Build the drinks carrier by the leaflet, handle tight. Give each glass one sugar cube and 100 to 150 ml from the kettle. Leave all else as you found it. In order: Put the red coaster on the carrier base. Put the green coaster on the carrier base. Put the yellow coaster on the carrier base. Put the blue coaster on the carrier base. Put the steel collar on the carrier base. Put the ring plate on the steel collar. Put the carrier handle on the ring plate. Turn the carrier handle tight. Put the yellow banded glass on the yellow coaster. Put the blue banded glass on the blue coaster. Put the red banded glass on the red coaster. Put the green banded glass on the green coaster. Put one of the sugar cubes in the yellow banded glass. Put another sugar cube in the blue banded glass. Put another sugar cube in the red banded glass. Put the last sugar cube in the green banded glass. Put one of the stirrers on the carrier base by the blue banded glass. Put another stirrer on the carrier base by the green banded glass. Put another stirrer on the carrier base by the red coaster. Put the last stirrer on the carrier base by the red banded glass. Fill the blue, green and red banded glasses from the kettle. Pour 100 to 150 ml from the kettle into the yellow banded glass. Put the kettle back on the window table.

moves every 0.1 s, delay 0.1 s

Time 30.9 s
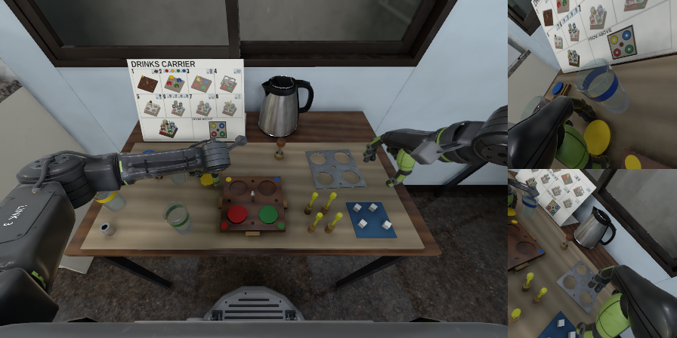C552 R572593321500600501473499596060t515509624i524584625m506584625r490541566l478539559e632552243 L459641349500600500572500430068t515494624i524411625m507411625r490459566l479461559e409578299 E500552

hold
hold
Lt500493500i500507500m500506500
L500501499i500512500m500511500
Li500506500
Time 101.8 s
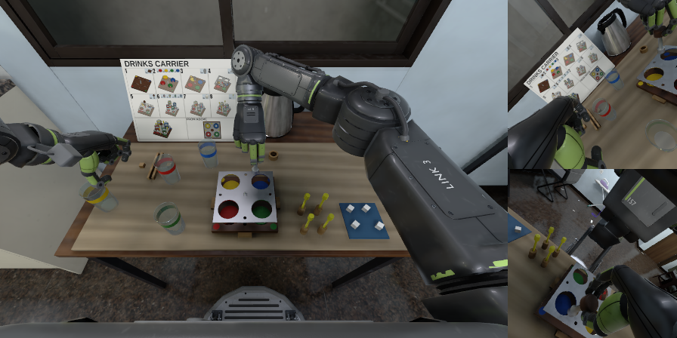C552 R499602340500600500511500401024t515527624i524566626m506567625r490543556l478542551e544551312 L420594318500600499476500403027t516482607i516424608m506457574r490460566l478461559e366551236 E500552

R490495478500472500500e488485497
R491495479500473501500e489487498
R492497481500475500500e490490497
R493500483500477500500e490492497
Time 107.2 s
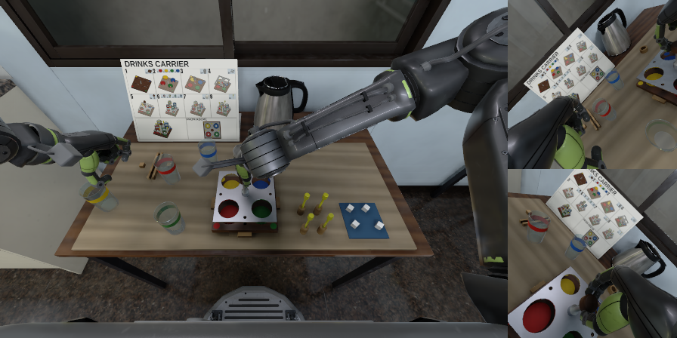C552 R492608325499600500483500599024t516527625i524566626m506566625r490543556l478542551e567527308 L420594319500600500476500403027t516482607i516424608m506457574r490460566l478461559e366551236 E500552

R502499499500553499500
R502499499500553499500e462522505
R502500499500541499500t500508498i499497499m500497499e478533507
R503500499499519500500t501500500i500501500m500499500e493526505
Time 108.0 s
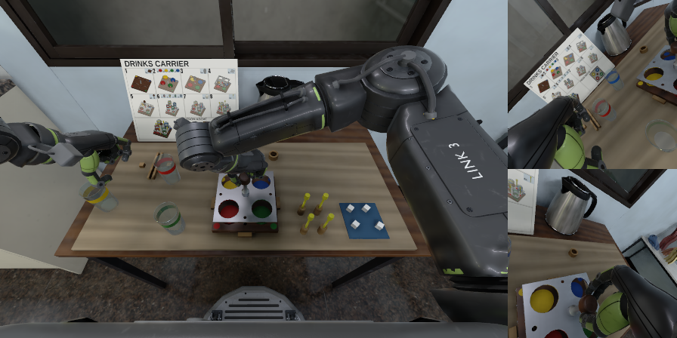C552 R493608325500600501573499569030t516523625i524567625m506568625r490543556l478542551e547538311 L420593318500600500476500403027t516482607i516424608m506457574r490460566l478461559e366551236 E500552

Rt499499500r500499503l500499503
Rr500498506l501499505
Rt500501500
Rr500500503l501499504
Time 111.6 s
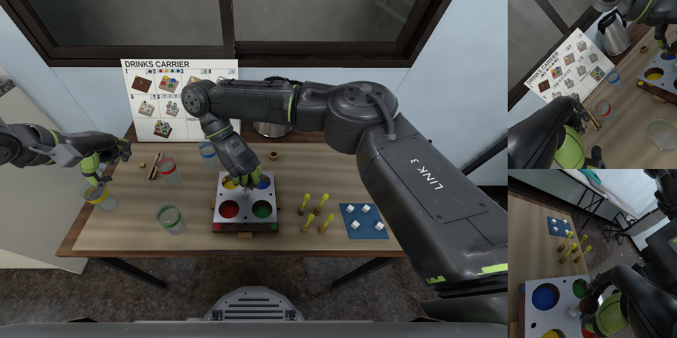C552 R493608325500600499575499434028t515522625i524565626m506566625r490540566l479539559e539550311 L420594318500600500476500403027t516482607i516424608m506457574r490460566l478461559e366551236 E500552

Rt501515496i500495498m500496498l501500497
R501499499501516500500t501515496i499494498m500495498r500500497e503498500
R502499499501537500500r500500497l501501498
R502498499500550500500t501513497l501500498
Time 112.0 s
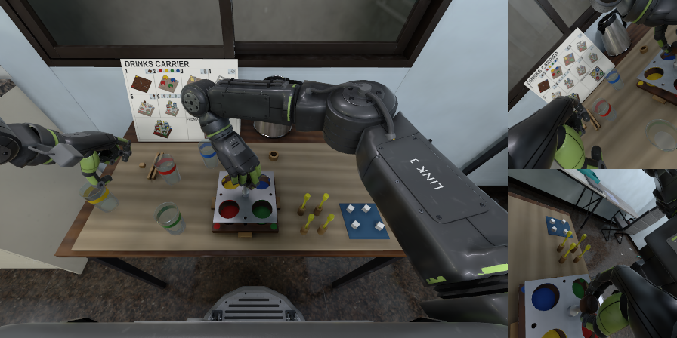C552 R493608325500600499569499427025t515525624i524565625m506565624r490540563l479539557e539549311 L420593318500600500476500403027t516482607i516424608m506457574r490460566l478461559e366551236 E500552

R502499500500553500500r500500497l500500498e532507504
R502499500500553500500t502514497r500500497l500500498
R502498500500553500500t504513497l500500498e546501500
R502498500500554500500r500501497l500501498
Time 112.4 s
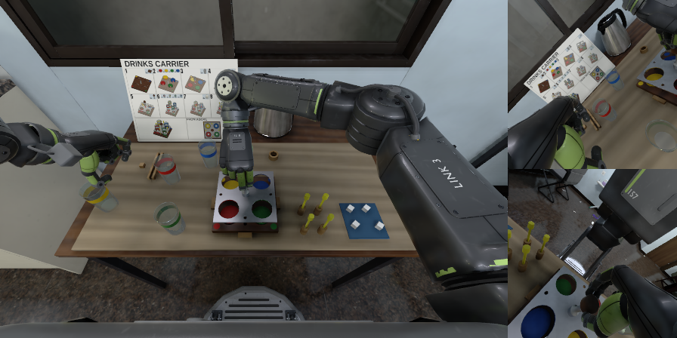C552 R493609325500600500499500400025t513526624i523565625m506566624r490540560l479540554e552552313 L420594318500600500476500403027t516482607i516424608m506457574r490460566l478461559e366551236 E500552

R502498500500554500500e552497494
R502499500501553501500
R502499500501553501500r499501499l500501499e547486487
R502498500500550501500
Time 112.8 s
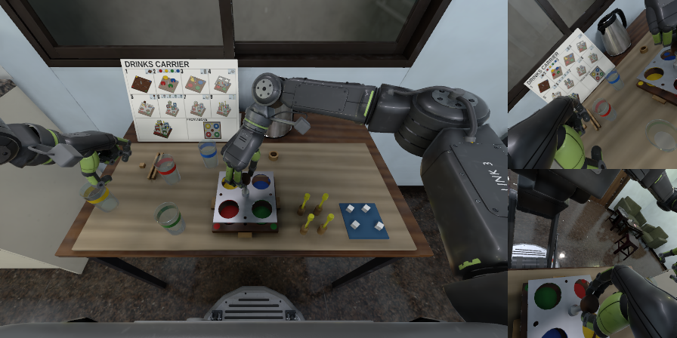C552 R493609325500600500427500431025t515527624i523566625m506566624r491541557l479541552e574551311 L420594318500600500476500403027t516482607i516424608m506457574r490460566l478461559e366551236 E500552

R502498500500545500500e526473488
R502498501501540500500t503511498i499492498m499493498r500501499e512461490
R502498500501531501500
R502498500501524501500e497465493
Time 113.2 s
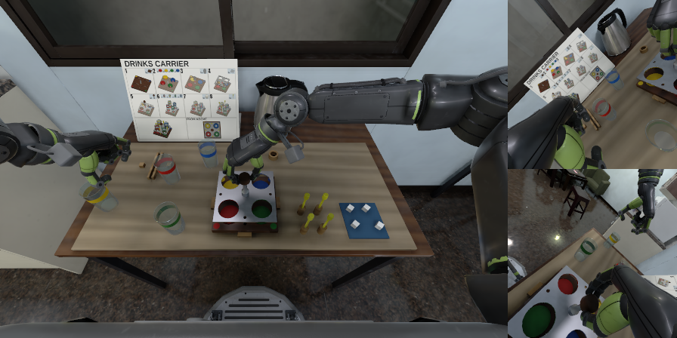C552 R492608325501600500400501492025t516527624i524566625m506567624r490542556l478542551e585539306 L420593319500600500476500403027t516482607i516424608m506457574r490460566l478461559e365551236 E500552

R502498500500521500500
R502498500501520500500
R502498500501520500500t500511497r500501500e481465493
R502499499500520500500e488481496
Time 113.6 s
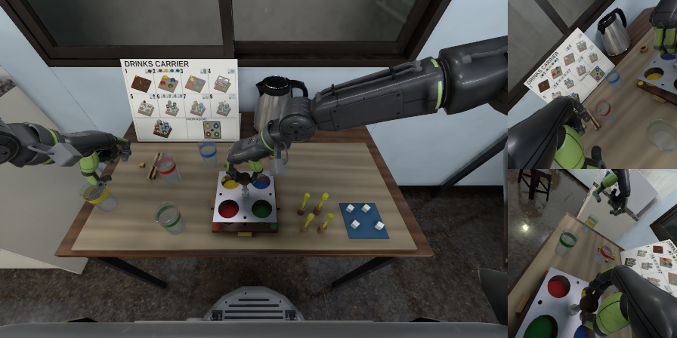C552 R493608325500600500403500526024t517527624i524566625m506566625r490543556l478542551e581524303 L420594319500600500476500403027t516482607i516424608m506457574r490460566l478461559e366551236 E500552

R502499499500521500500e502504501
R502498500500522500500t500507498i499494498m501496498e510520505
R502498500501523500500t500508498i499493498e509526507
R502499500501525500500t500510497m500495498e503525508
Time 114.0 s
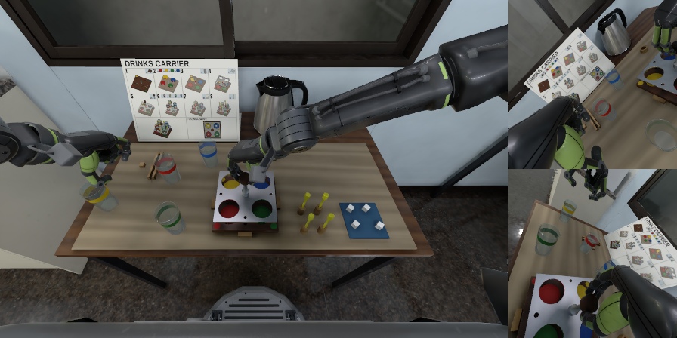C552 R493608325500600499416500555025t516527624i524566625m506566625r490543556l478542551e581524303 L420593319500600500476500403027t516482607i516424608m506457574r490460566l478461559e366551236 E500552

R502499500500535500500t500511497i498492498m500494498
R502498500500547500500
R501498500500552500500e458503512
R501499499500553500500
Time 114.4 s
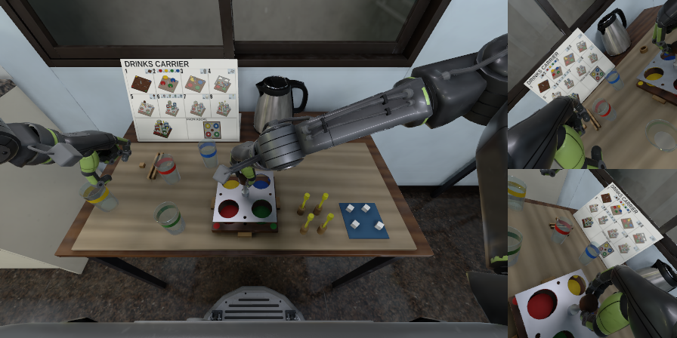C552 R493608325500600500455500589025t516527624i524566625m507566624r490543556l478542551e576532308 L420594319500600500476500403027t516482607i516424608m506457574r490460566l478461559e366551236 E500552

R502498499500553499500e449502508
R502498499500553499500
R502498499500553499500t500510498i499494499m500496499
R502498498500549499500t500508498i499496499m500497499
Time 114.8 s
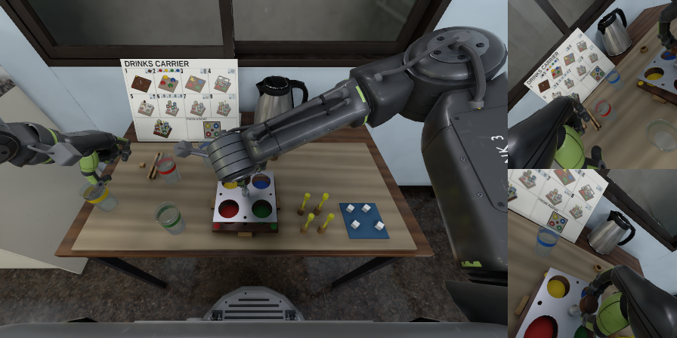C552 R493608325500600500533500594025t516526624i523565625m507565624r490543556l478542551e556534311 L420593319500600500476500403027t516482607i516424608m506457574r490460566l478461559e366551236 E500552

R502499498500530499500t500503500i500499500m500499500
R502499498500510500500t500499500i500501500m500501500
Rt500497500i500503500m500503500
R502499499500500500500t500497500i500504500m500504500
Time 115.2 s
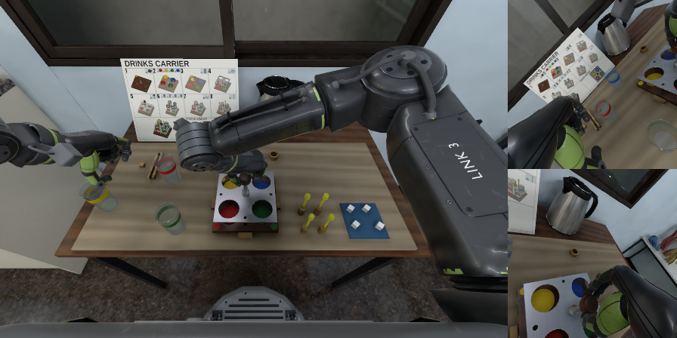C552 R493608325500600500573500569027t515524624i524566625m507566625r490543556l478542551e547538311 L420594318500600499476500403027t516482607i516424608m506457574r490460566l478461559e366551236 E500552

hold
hold
Ri500502500m500501500r500499502l500499502
Rm500502500r500498506l500499503
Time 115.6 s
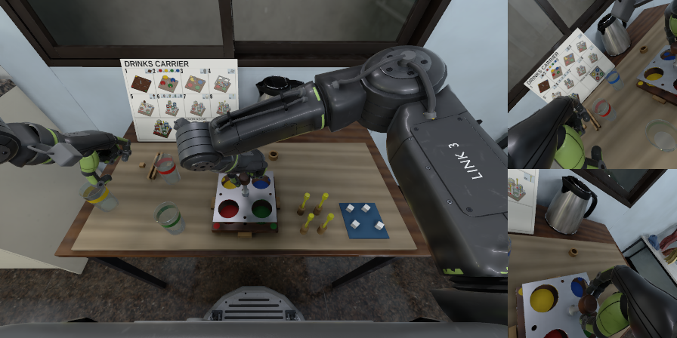C552 R493608325500600500573500569033t515522624i524570625m507570625r490543556l478542551e547538312 L420593319500600500476500403027t516482607i516424608m506457574r490460566l478461559e366551236 E500552

Rr500499504l501497504
R501499499500496500500i500501500r500497504l501499505
R501499499500478500500r500498504
R501499499500458500500l500500503
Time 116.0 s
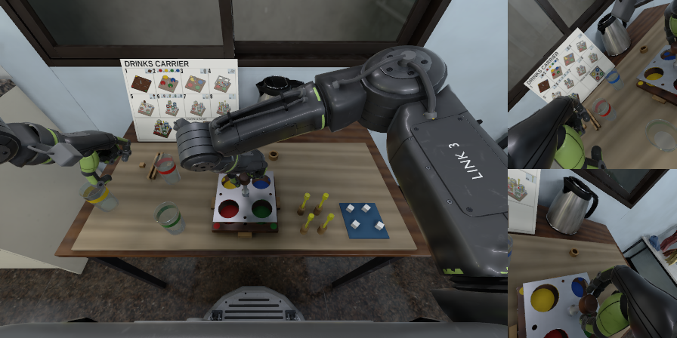C552 R493608325500600500571500571035t515522624i524572625m507572625r490541561l479539556e547538311 L420594319500600500476500403027t516482607i516424608m506457574r490460566l478461559e366551236 E500552

R502499499501449501500
R502499499501448501500r500501502l500500501e543490495
R501499499500448500500l500500501
R501498500500447500500
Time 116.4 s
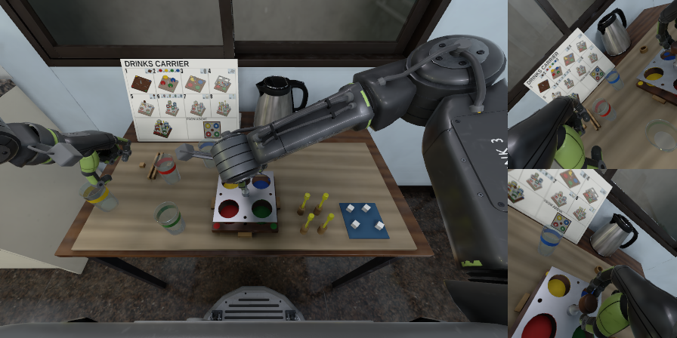C552 R493608325500600500509500600036t515521624i524572625m507572625r490540565l479539559e563534311 L420593319500600500476500403027t516482607i516424608m506457574r490460566l478461559e366551236 E500552

R501498500500447501500e545499488
R501499499500449501500
R501499499500458501500e521488489
R501499500500467501500
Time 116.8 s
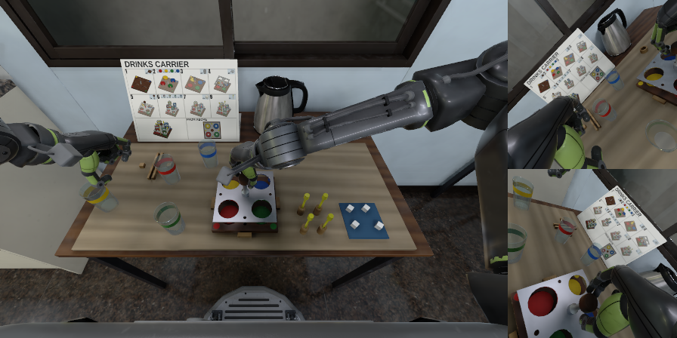C552 R493609325501600500435501576036t515521624i524572625m507572625r490540566l478539560e581534306 L420594319500600500476500403027t516482607i516424608m506457574r490460566l478461559e365551236 E500552

R500498500500472501500e503484494
R501498500500473501500
R501498500500474500500e504507501
R501499500500475500500e512530504
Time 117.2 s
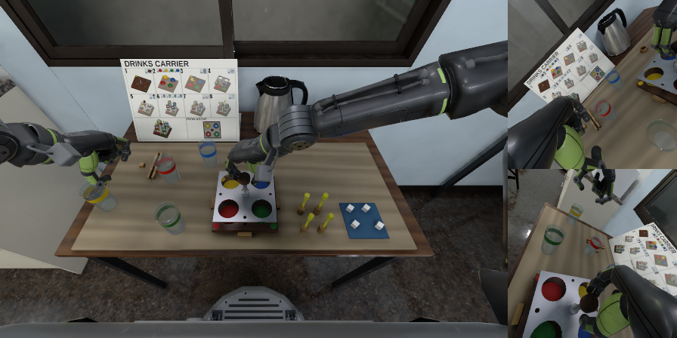C552 R493608325500600500408500539036t515521624i524572625m507572625r490540566l478539560e583527304 L420593319500600500476500403027t516482607i516424608m506457574r490460566l478461559e366551236 E500552

R502500500500475501500e512542505
R502500499500473501500e507545505
R501499499500467500500e496544507
R501499499500459500500
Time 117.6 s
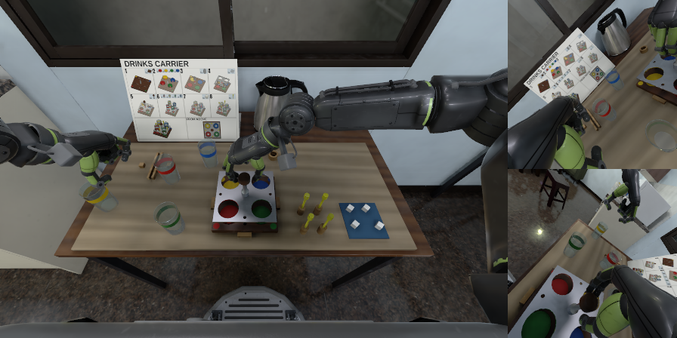C552 R492608325500600500400500501036t515521624i524572625m507572625r490540566l478539560e587543305 L420593319500600500476500403027t516482607i516424608m506457574r490460566l478461559e365551236 E500552

R501499499501454500500
R500500498501450500500e462513513
R500500498500447500500
R501499499500447500500
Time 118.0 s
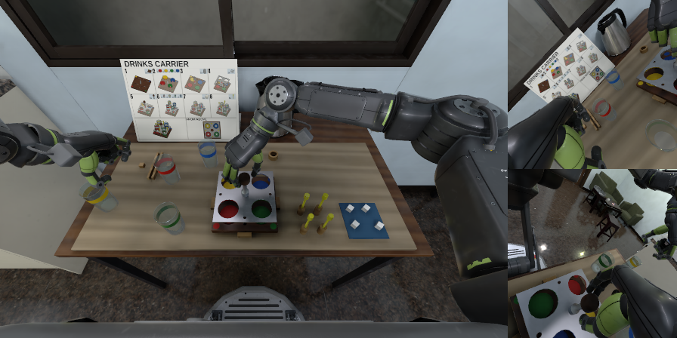C552 R493608325500600500421500438036t515521624i524572625m507572625r490540566l478539560e576554310 L420593318500600500476500403027t516482607i516424608m506457574r490460566l478461559e365551236 E500552

R501499499501447500500e449499507
R501499499501447500500
R501499499501447499500e451494500
R501500499501447499500t500501500i500499500
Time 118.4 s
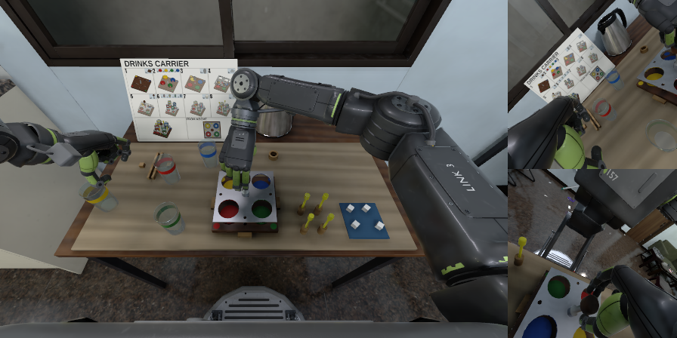C552 R493608325499600499490499401036t515521624i524572625m507572625r490540566l478539560e555556313 L420593318500600500476500403027t516482607i516424608m506457574r490460566l478461559e366551236 E500552

R501499500502447499500t500505500i500495500m500496501e462488497
R502500500502448499500e470481496
R502498500502461499500t500502500i500495500m500495500
R502498499501482499500t500499500i500495500m500494500
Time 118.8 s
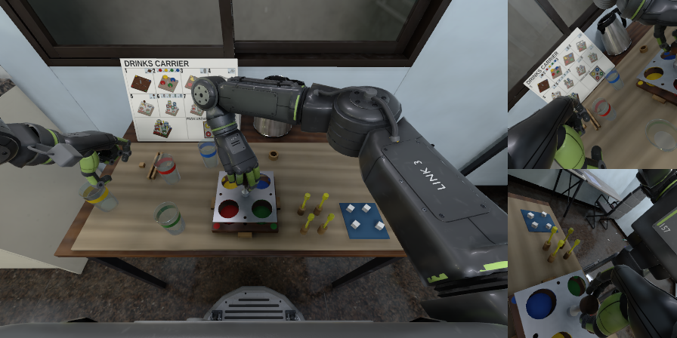C552 R493608324499600499564499423030t515524625i524568625m507569626r490540566l478539560e540551311 L420593318500600499476499403027t516482607i516424608m506457574r490460566l478461559e366551236 E500552

Rt500505499i500499500m500498499
Rt500510498i499498499m499498499r500500498l501500498
Rt500516496i499496498m499496497r500500497
R501499499t501516496l501500497
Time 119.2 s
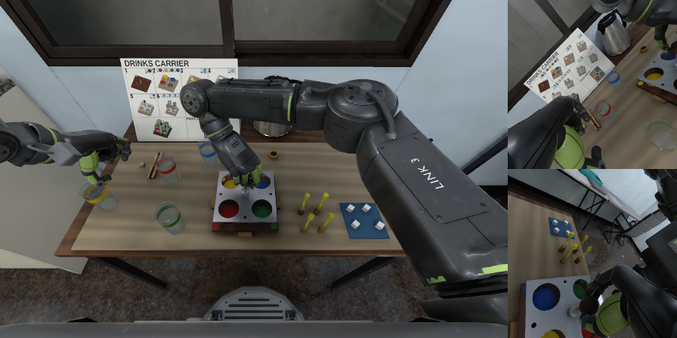C552 R493608325500600499575499434027t516523625i524565625m506566625r490540565l479539559e539549311 L420593318500600500476500403027t516482607i516424608m506457574r490460566l478461559e366551236 E500552

R501499499501505500500i500495498m500494498r500500497
R502499499501524500500r500500497l501500497e506500501
R502499499500544500500r500500497
R502498499500552500500i499495499r500500497l500500498
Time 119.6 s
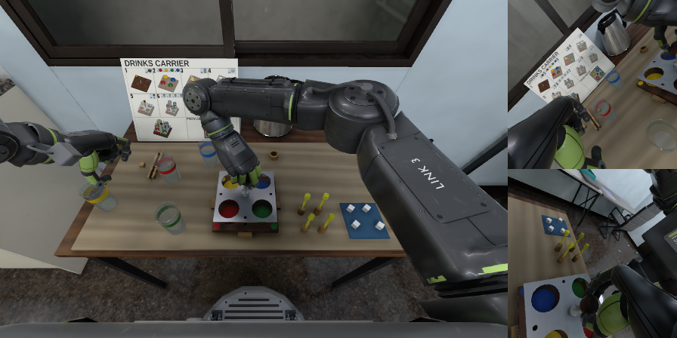C552 R493608325500600500564500423024t515525624i524564624m506565624r490540562l479539556e540549311 L420593318500600500476500403027t516482607i516424608m506457574r490460566l478461559e366551236 E500552

R502499499500553500500r500500497l500500498e535506504
R502499499500553500500
R502498500500554500500r499501498l500501498e547500500
R502498500500554501500
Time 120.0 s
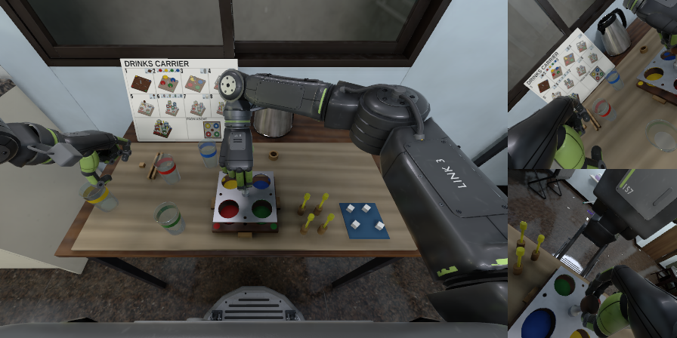C552 R493608324501600500491500400024t514526624i524564625m506566625r491540558l479539553e554552313 L420593318500600500476500403027t516482607i516424608m506457574r490460566l478461559e366551236 E500552

R502499500500554501500e550494492
R502499500500554500500t503513497r500501499l500501499
R502498501501553500500
R502498501501548501500e534480487
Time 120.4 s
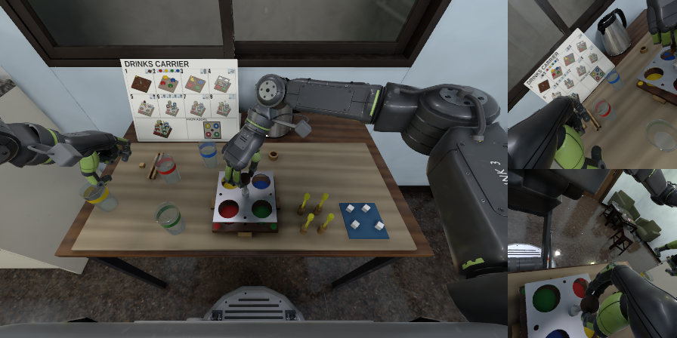C552 R492609324501600499422500437024t514527624i524565625m506566625r490541557l479540552e575550310 L420594318500600500476500403027t516482607i516424608m506457574r490460566l478461559e366551236 E500552

R502498501501543501500i498493498r500502499l500501499e520468489
R502498501500537501500e507461491
R502498500500528501500
R502498500501523500500
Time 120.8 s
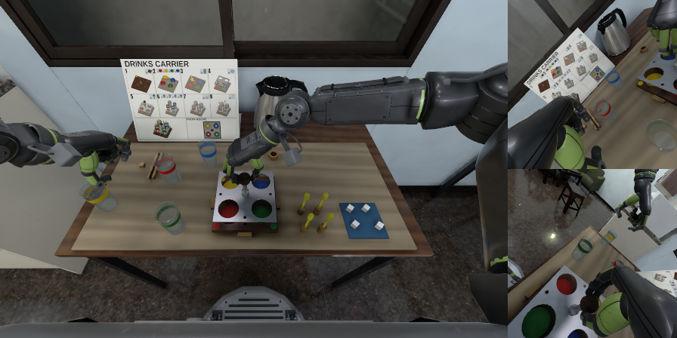C552 R492609325500600500400500497024t516527624i523566625m506567625r490543556l478542551e585537306 L420593319500600500476500403027t516482607i516424608m506457574r490460566l478461559e365551236 E500552

R502498501501521500500
R502498501501520500500
R502498500500521500500e485471494
R502498500500522500500e497494499
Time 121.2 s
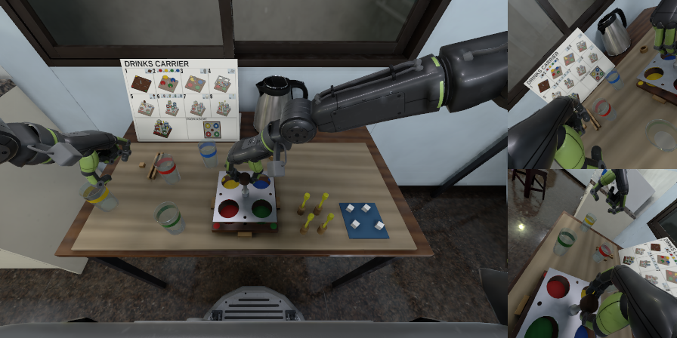C552 R492608325500600500404500529024t517527624i523566625m506566625r490543556l478542550e580523303 L420593319500600500476500403027t516482607i516424608m506457574r490460566l478461559e366551236 E500552

R502499500500523500500e508515504
R502498500501523500500e510525506
R503498500501523500500e505527507
R502499500500530500500t499512497i499492498
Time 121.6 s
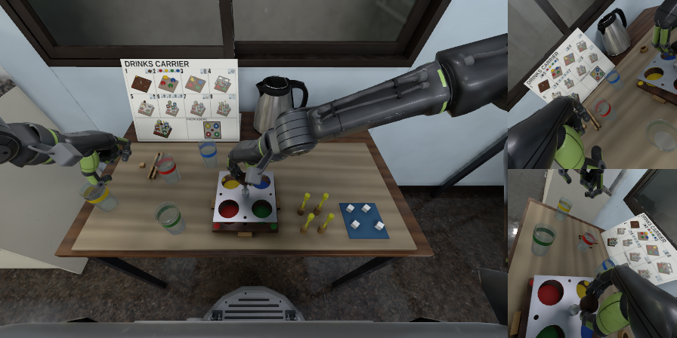C552 R493608325500600500419500559024t517527624i523566625m506566625r490543556l478542550e581526304 L420594319500600500476500403027t516482607i516424608m506457574r490460566l478461559e366551236 E500552

R502499500500543500500
R502499500500551499500
R502499500500553499500e454502512
R502498499500553500500
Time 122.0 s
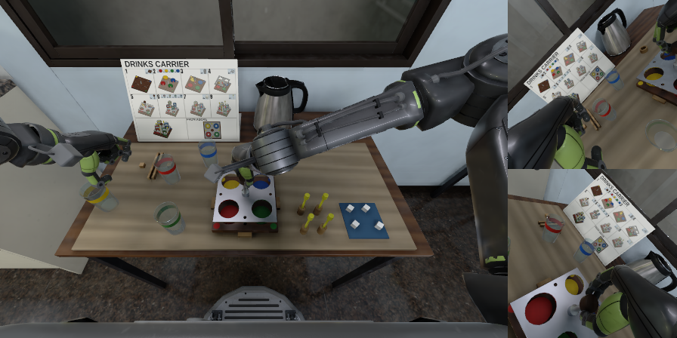C552 R492609325500600500466500594024t517526624i523566625m506566625r490543556l478542550e574533309 L420594319500600500476500403027t516482607i516424608m506457574r490460566l478461559e366551236 E500552

R502498499500553500500e451504506
R503499499500553499500
R503498499500552499500
R502498498500538499500t500506499i500497499m500498499
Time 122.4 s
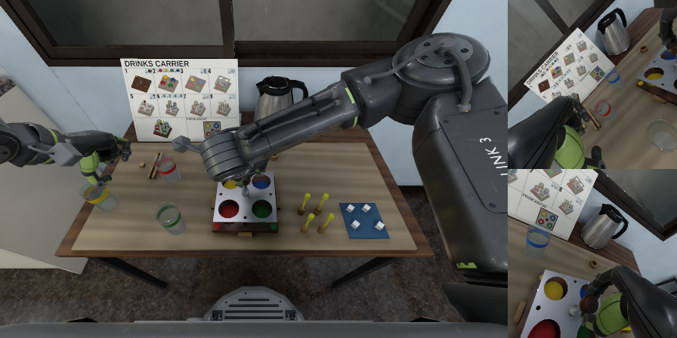C552 R493608325500600500544500590024t516526624i523565625m506565625r490543556l478542550e554536311 L420594319500600500476500403027t516482607i516424608m506457574r490460566l478461559e366551236 E500552

R502499498500517499500t500500499i500501500m500501500
R503499498500504500500t500498500i500503500m500503500
Rt500496500i500505500m500504500
R501499499m500504500
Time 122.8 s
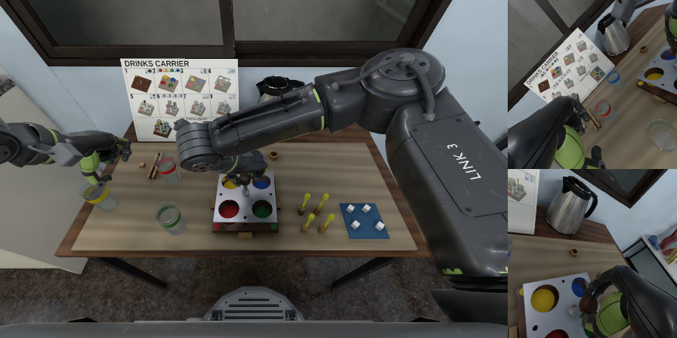C552 R493608325500600500573500569028t516524624i524567625m506567625r490543556l478542550e547539311 L420593318500600500476500403027t516482607i516424608m506457574r490460566l478461559e366551236 E500552

hold
Ri500502500m500502500r500498504l500499503
Rt499500500m500502500r500499504
Rr500498507l501498506
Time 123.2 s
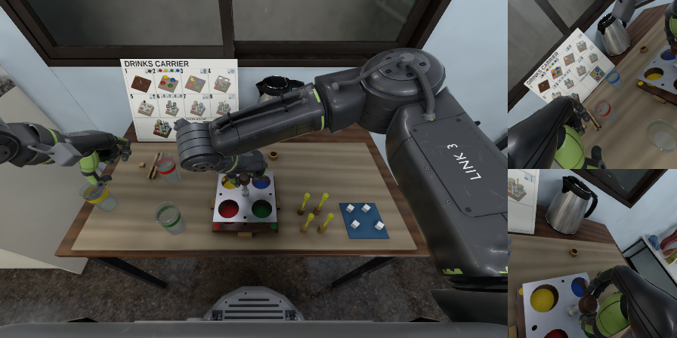C552 R493608325500600500572500569035t516521624i524571625m506571625r490542556l478542551e547539312 L420593319500600500476500403027t516482607i516424608m506457574r490460566l478461559e366551236 E500552

Rl500499503
R501499499500486500500r500500503e505492499
R501499500500465500500i500501500r500500502l500500502
R502498500500452500500r500500502
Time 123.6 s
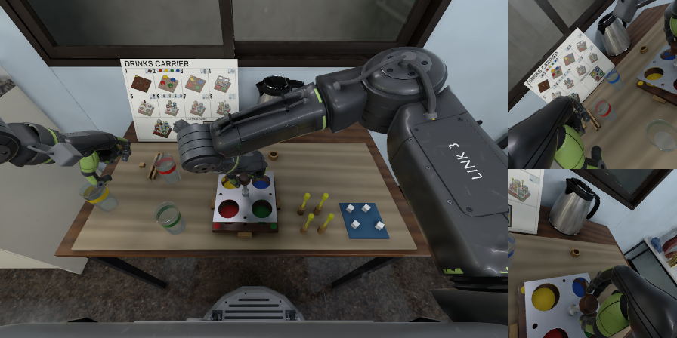C552 R493609325501600500566500575036t515521624i524572625m506572625r490541563l478540556e548538311 L420594319500600500476500403027t516482607i516424608m506457574r490460566l478461559e366551236 E500552

R502499499500448501500e541489496
R501499499500447501500r500500502l501500502
R501498499501447500500
R501499499501447501500e546499489
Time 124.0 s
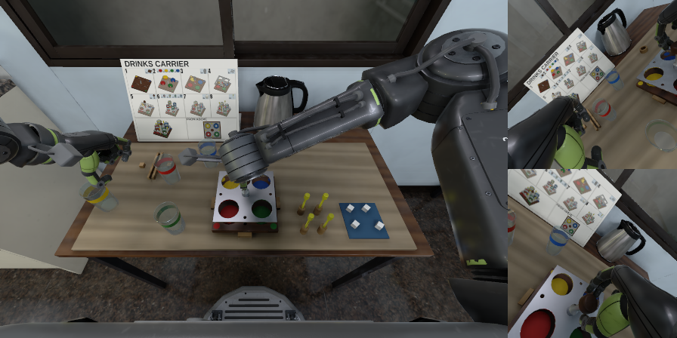C552 R493609325501600500496500600036t515521624i524572625m506572625r490541565l478540558e565533310 L420593319500600500476500403027t516482607i516424608m506457574r490460566l478461559e366551236 E500552

R501499499500448501500l500499501
R501498499500454501500
R501499500500465501500e513487491
R501499500500471501500
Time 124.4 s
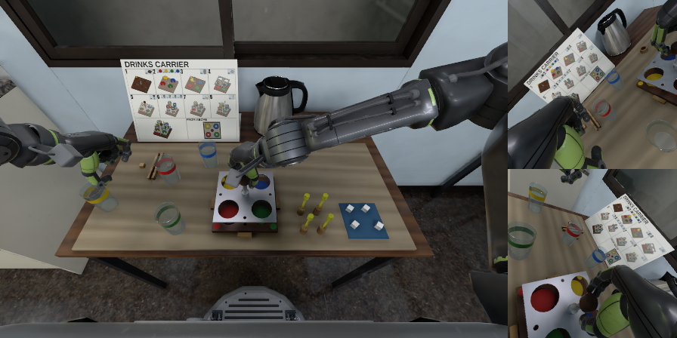C552 R493609324501600500428500570036t515521624i524572625m506572625r490541566l479539560e582533305 L420594319500600500476500403027t516482607i516424608m506457574r490460566l478461559e365551236 E500552

R500498500500473500500
R501498500500474500500
R501498501500475501500e507516502
R501500500500476501500e513537505
